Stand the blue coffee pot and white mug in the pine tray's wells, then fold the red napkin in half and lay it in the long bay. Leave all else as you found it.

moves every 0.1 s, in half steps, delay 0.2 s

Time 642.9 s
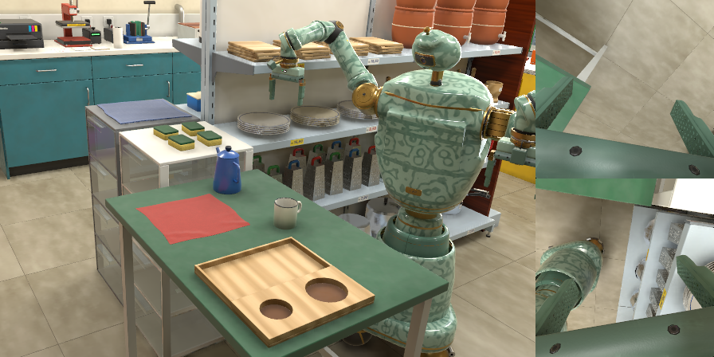C522 R520616729500600500417500555110e563558787 L661624565499600500584500445110e719597599

hold
B501501499
B503503495
L500500500 B507506490
B511509485
B514512481
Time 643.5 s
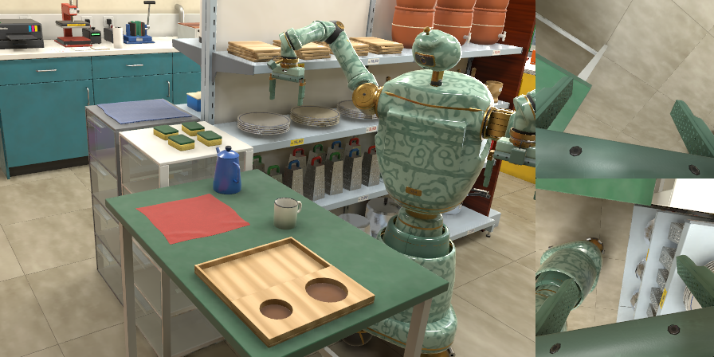C522 R520616730500600500417500556110e564558787 L660624564499600500583500445110e718597598

B517514477
R502498501 B519516473
B521518470
B524520467
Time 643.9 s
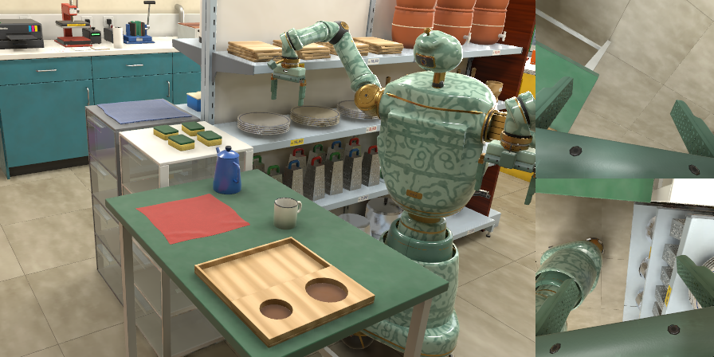C522 R521616730500600500420500561110e568558784 L652624557499600500580500440110e712597587

B526521465
B527521463
B527522463
B527522463
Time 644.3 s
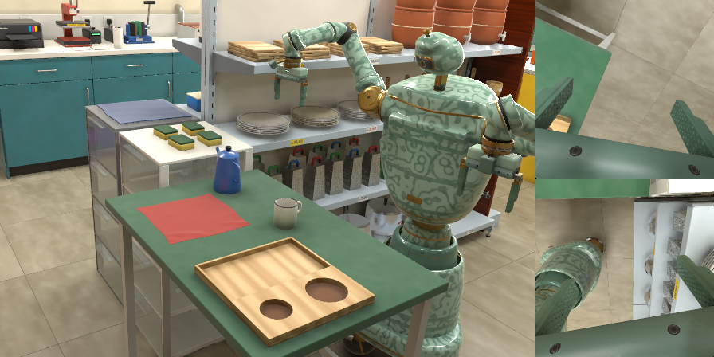C522 R523616730500600500428500569110e575558780 L633624544499600500573501431110e698597570

B527522462
B526521463
B525521466
B523519468
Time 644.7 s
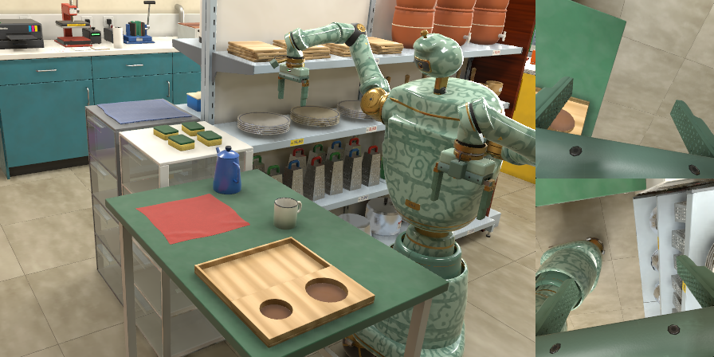C522 R526616731500600500436500577110e583558774 L613624533499600500564501423110e681597551

B521517471
B519515475
R501500503 B516513478
B512511482
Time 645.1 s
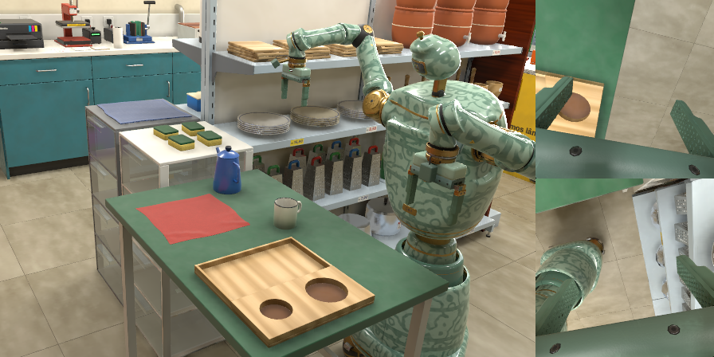C522 R527616731500600500444500583110e589558769 L596624526499600500557501418110e664597537

B509508487
B506505492
hold
hold
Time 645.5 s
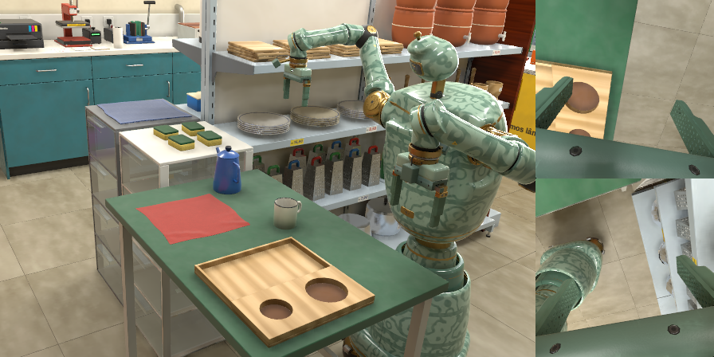C522 R529616732500600500448500586110e592558765 L587624523499600500553501415110e654597530

hold
hold
hold
R499514502498494504500e496528522 L484504519499504502500
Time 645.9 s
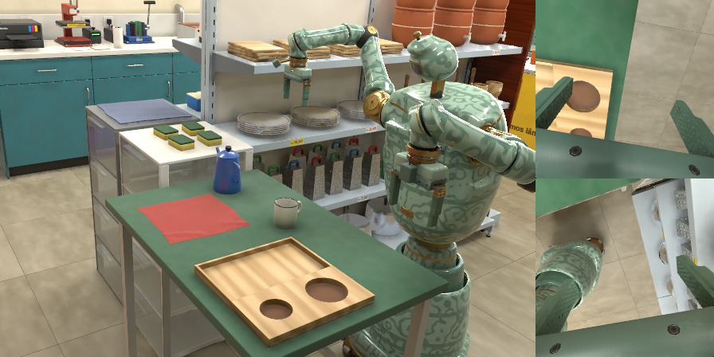C522 R529616732500600500448500586110e593558765 L587624523499600500552500415110e653597529

R498530504495486506500e492556545 L467510542499510502500
R491544505493480510500e493566548 L449516560499514502500
R488552501492476512500 L439520571498516504500
R485552495489474513500 L437522574498518504500
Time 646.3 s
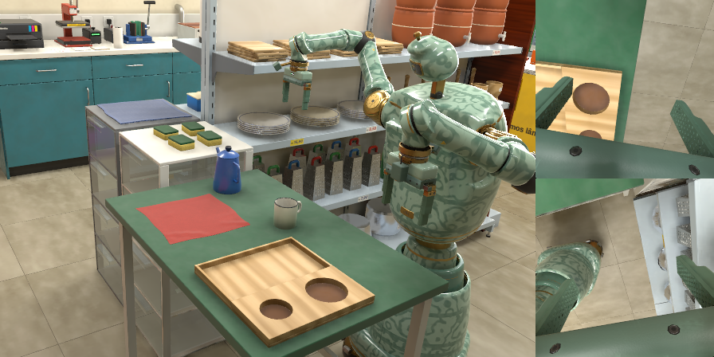C522 R528620732497600498443500582110e592564770 L581626528498600500548501412110e650598529

R479548488489474513500 L437522574497518505500
R473546482489474510500 L438522577497516505500
R468542478489474510500 L438522577500518504500
R460536472488474512500 L438520577500518504500
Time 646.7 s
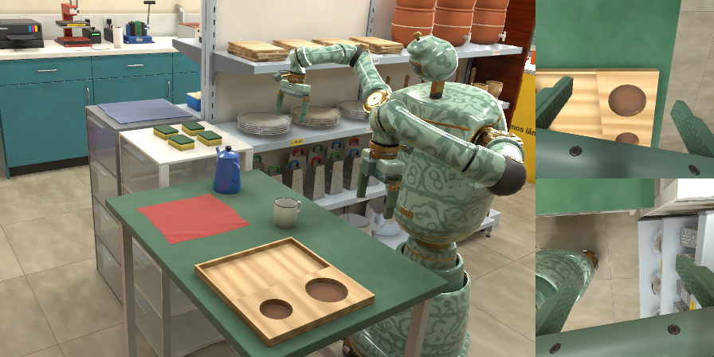C522 R524632731489599489428500569110e590578778 L568631545495600498536500407110e638602533

R454530462487476509500 L441520576500518504500
R447524454488478507500 L442522579499518506500
R440518449489478508500 L444522579499516506500
R436508444489480508500 L445522582500518504500
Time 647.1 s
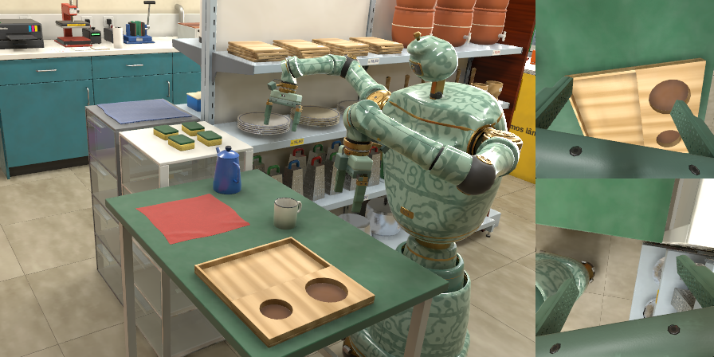C522 R514640724486596477416501554110e581589780 L554635562493600499523500403110e624605539

R434502444488482506500 L447520583500518504500
R435498442491486505500 L449522582499518506500
R436496440491486505500 L451522583499518506500
R434496439491486505500 L454522586500518504500
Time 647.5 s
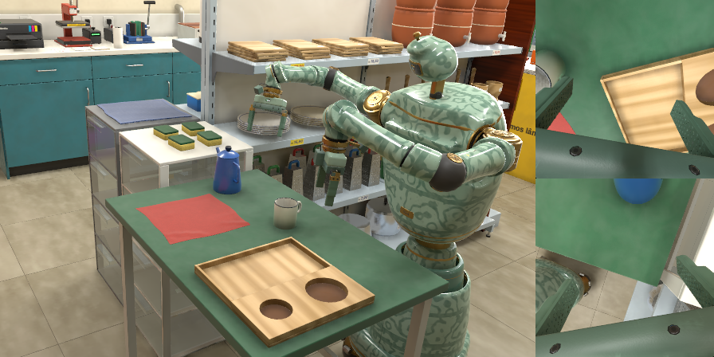C522 R500642712486593467408501540110e565601776 L542641580489599499510500401110e611608550

R433498441491488505500 L456522587500518504500
R436500440491488505500 L456526586499518506500
R440504440492488503500 L458530582499518506500
R447510445494490504500 L463534571500514504500
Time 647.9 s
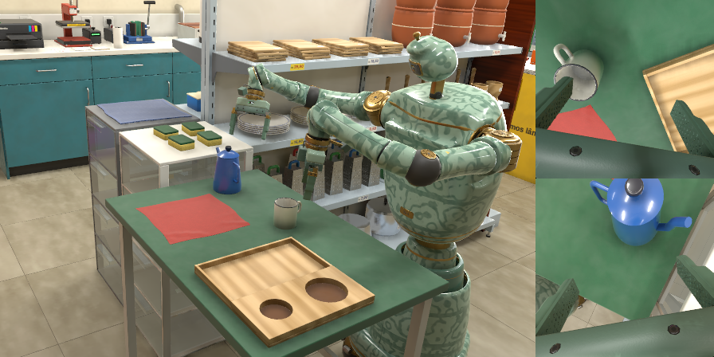C522 R485642698488591460405501530110e547618762 L532646600486599501496500400110e601611563

R456514452494492504500 L469538559501512503500
R472516466496496503500 L480534537501508503500
R485516480499498502500 L489528519501504503500
R494508490 L495514506
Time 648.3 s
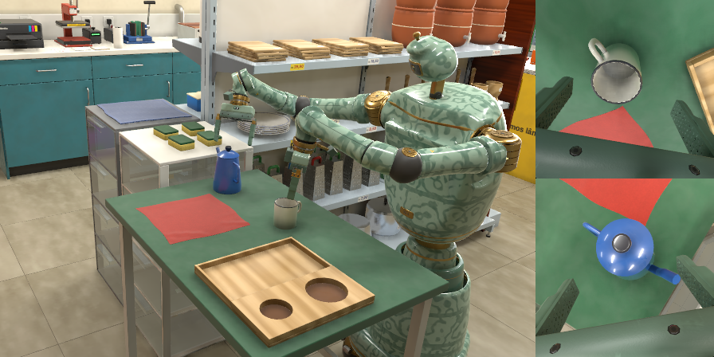C522 R474645687490589455402501522110e537625747 L524654614484599502486500401110e594615576

hold
R501498503
hold
hold
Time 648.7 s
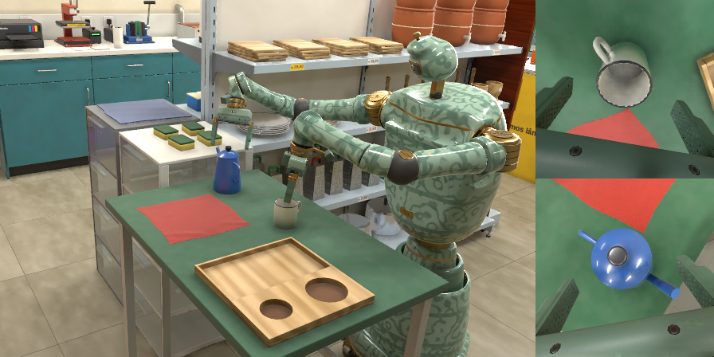C522 R473647685490588454402500522110e535627743 L523657616483599502485500401110e593617579

hold
R502498501
hold
R502496501
hold
R502498501
hold
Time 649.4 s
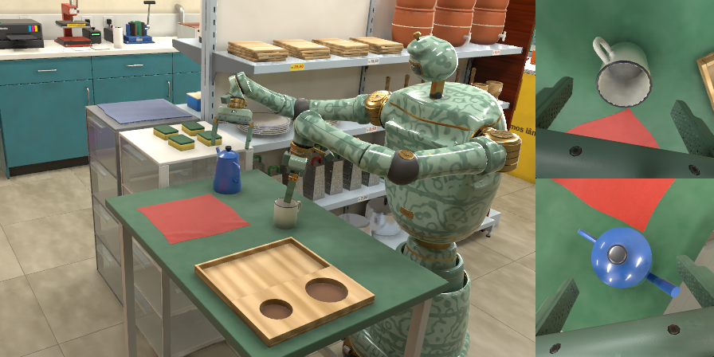C522 R473647685490588454402500522110e536627744 L523657616483599502485500401110e593617578

R502506496 L500506500
R501518489 L499520502
R500532482 L496538503
R498542477 L493550501
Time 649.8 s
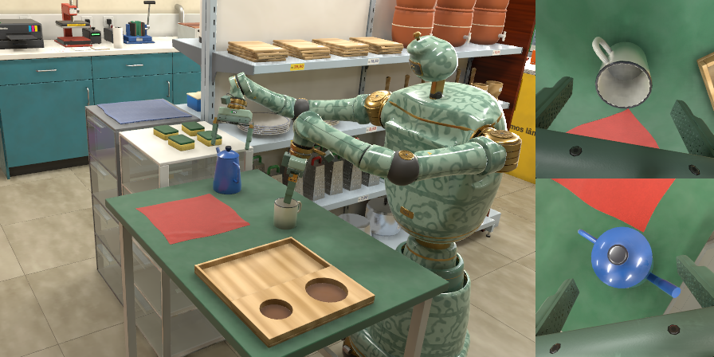C522 R473648685490589455402500522110e536627744 L523658616483599502485500401110e593618578

R498544477 L492552503
R497540479 L493548501
R497532483 L495538502
R500524487 L497526501
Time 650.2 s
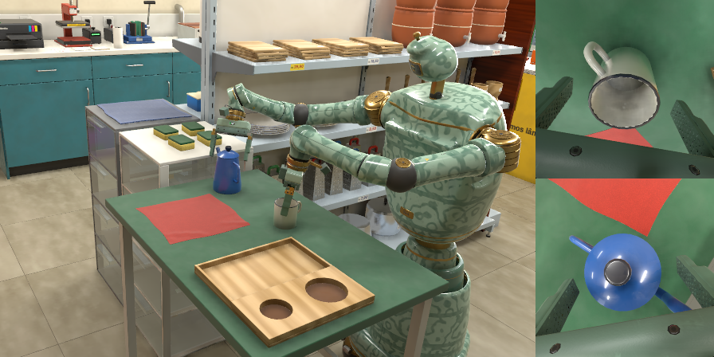C522 R472657680490589455402500522110e536631741 L521669616484599503485500401110e593623580

R502514492 L499514502
L500506500
hold
hold
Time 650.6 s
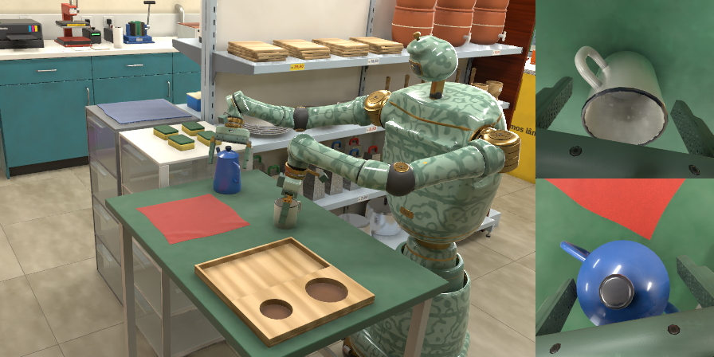C522 R472662677490589455402500522110e536634739 L520674616483599502485500401110e593627582

hold
R500498500500500500460 L502498501500500500460
R500498500500500500460 L502498501500500500460
R502498501500500500460 L502498501500500500460
R502498501500500500490 L502498501500500500460
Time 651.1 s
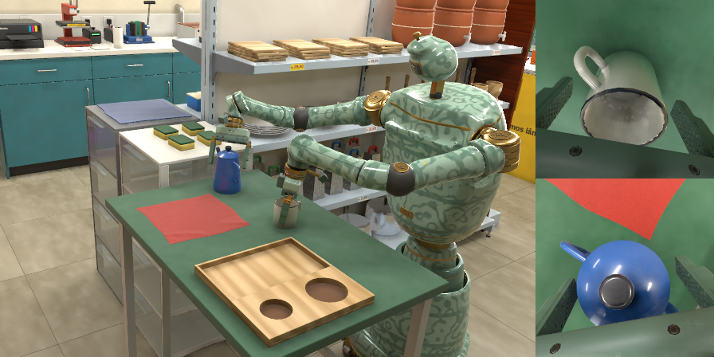C522 R472662677490589455402500522093e536634739 L520674616483599502485500401106e594627582

R502498501500500500490 L500498500500500500490
R502498501500500500490 L500498500500500500490
R502490501 L502490501500500500490
R502476501 L502476501
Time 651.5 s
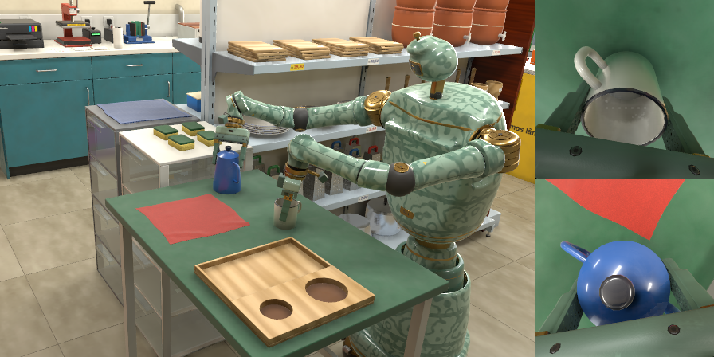C522 R472662677490589455402500522081e536634739 L520674616484599502485500401071e593627582

R502458501 L502460501
R502444501 L503446499
R502444501 L503446499
R502454501 L500456500
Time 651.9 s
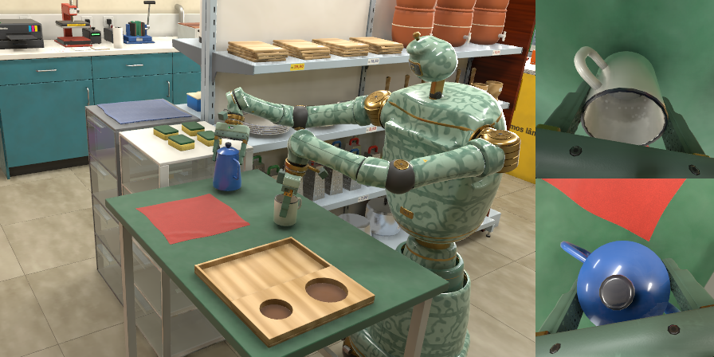C522 R472658677490589455402500522081e535632739 L520670616484599503485500401071e593624582

R502472501 L502474501
R500486500 L502488501
hold
hold
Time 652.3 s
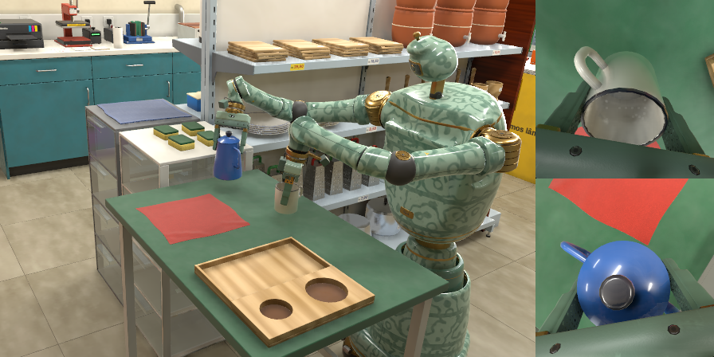C522 R472649677490589455402500522081e533628738 L520661616484599503485500401071e592619581

hold
B501501500
B503504498
R503496499 B505508496
B508512495
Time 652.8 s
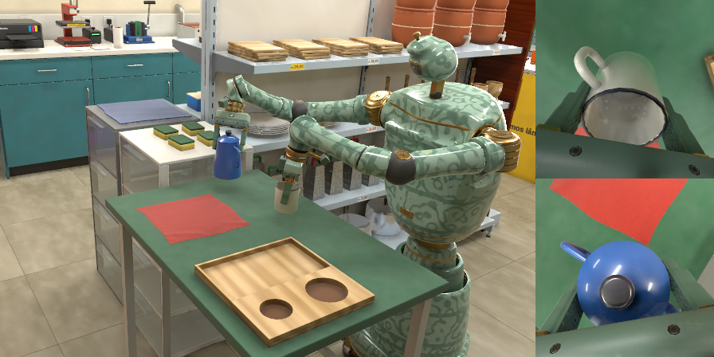C522 R471648677490588455402500522081e533628738 L520661616484599502485500401071e592619581

B511515494
L501498498 B514518492
B516522491
B518525489
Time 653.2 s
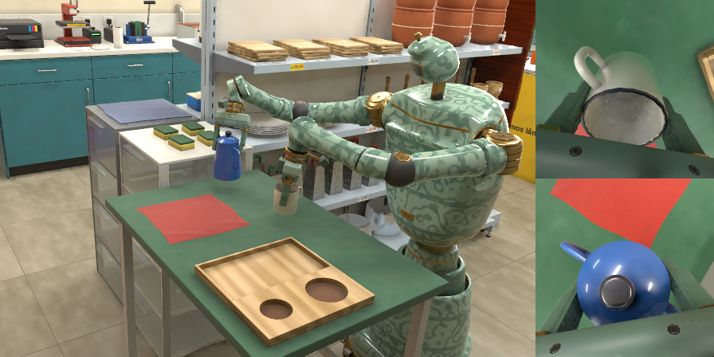C522 R471648674489588455403500523081e534628734 L519661612484599503483500401071e591619576

B519526488
B520527488
B520528488
B520528488
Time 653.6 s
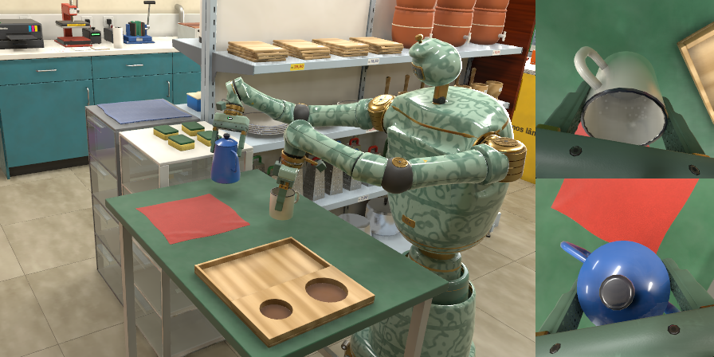C522 R470648667488589455404500526081e535628725 L516661603484599503480500402071e586619566

B520527489
B519526489
B518524489
B516522490
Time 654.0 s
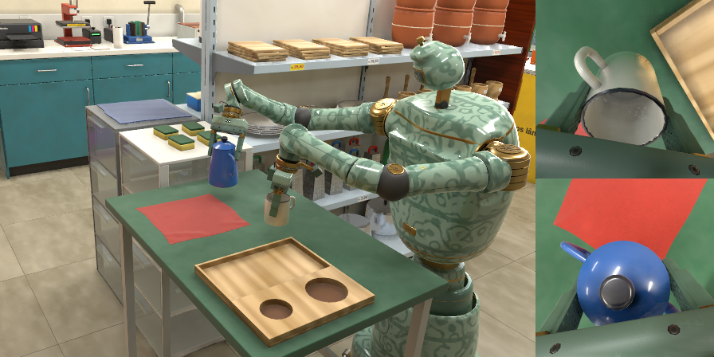C522 R469648660486589456404500529081e535628714 L513661595484599504477500403071e581618553

B514520492
B512517493
B509513495
B506508496
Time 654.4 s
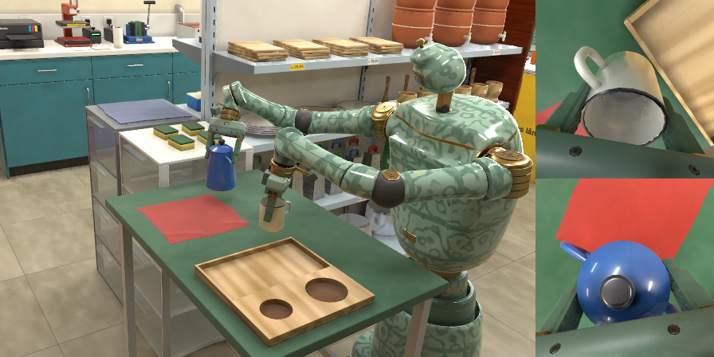C522 R468648652485589456405500533081e536628706 L509661586484599504474500403071e577619543

B503504498
hold
hold
R512496475500504500500 L498496486500504500500
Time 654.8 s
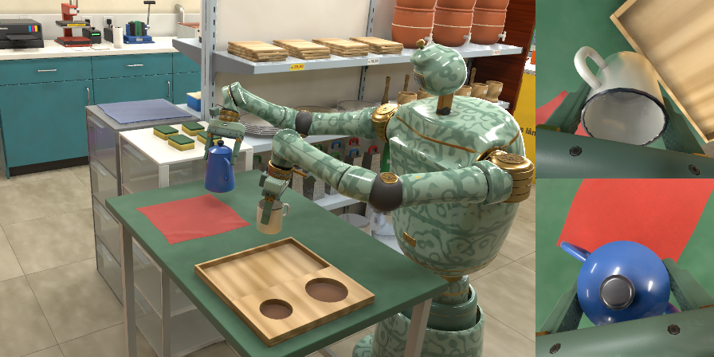C522 R467648649484589456406500534081e536628702 L507661583484599505473500404071e575619539

R523498447500508500500 L493498468500508500500
R534498421500510500500 L489498450500510500500
R539496406500512500500 L486496442500512500500
R543496401498512499500 L487494440500514500500
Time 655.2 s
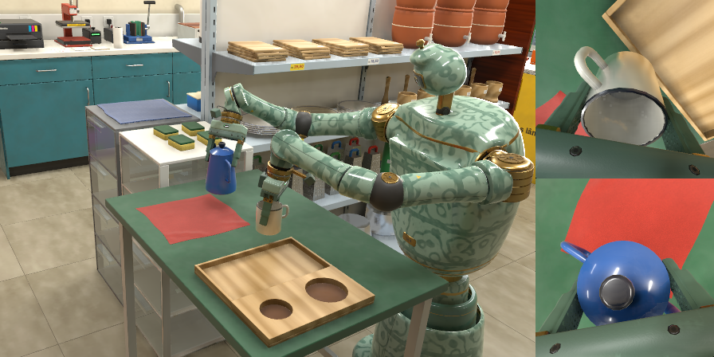C522 R469649644483589457407500537081e536628701 L506661580484599505470500405071e575618538

R546496400498512499500 L489496439500514500500
R545496402497512501500 L491496440499512502500
R547496403499512502500 L492496438499512502500
R548498405500512500500 L495496437500512500500
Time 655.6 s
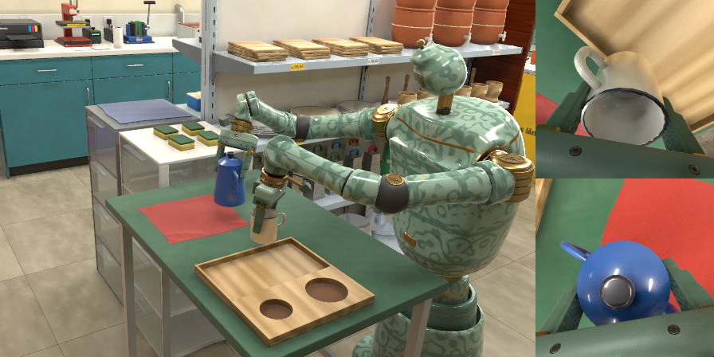C522 R476649625480589459410500545081e532630694 L504660568485599506461500408071e576617532

R548496405498514499500e483504434 L496496440500514500500
R551496405498514499500 L497496438500514500500
R553496404500512500500 L499494437500512500500
R554496406500512500500 L504494437500512500500
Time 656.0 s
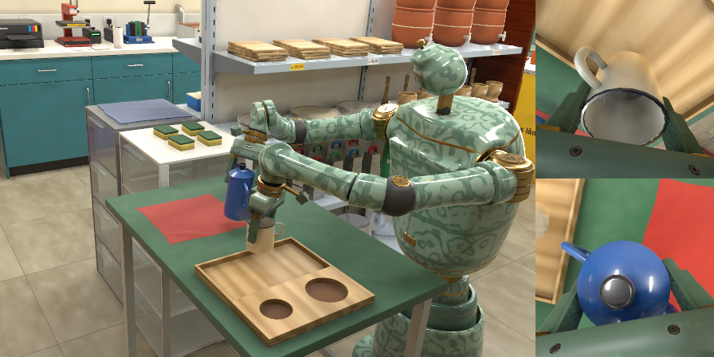C522 R487649601474589461416500555081e528631682 L501660553485599508451500413071e578616527

R557496410498512499500 L507494439500512500500
R558496412498512499500 L509494440499512502500
R560496413498512499500e503490415 L511494441499512502500
R564496413500512500500e509490413 L515494441500510500500
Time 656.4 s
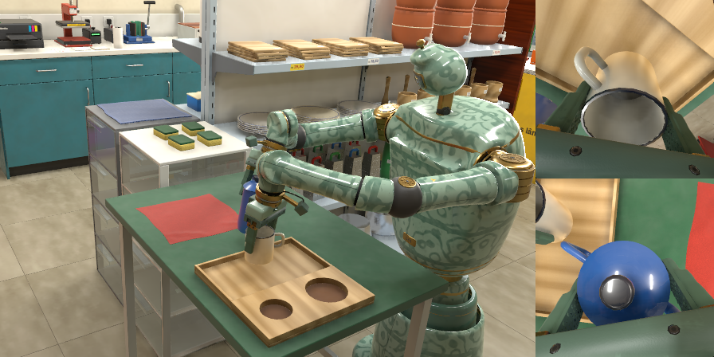C522 R498649580471589464422500563081e526629665 L501659539487599510443500418071e580614522

R565494416500512500500 L520494441500510500500
R569494418498512499500 L522494442498512499500
R572494419498512499500 L523496442498510499500
R574496420500510500500 L523498442500510500500
